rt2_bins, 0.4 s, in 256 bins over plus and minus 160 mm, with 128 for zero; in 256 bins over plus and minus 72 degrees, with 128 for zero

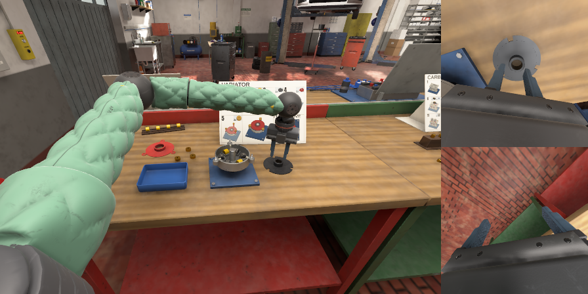R 661 -560 223, 0 0 -100, 0 100 0, 110. L 814 175 55, 0 0 -100, 12 -99 0, 39. Head 31 32. Camera 140 42 504, 72 43 -54, 51 -86 -1

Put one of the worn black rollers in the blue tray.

0 127 128 128 128 128 128 0 94 180 192 128 128 128 203 128 128
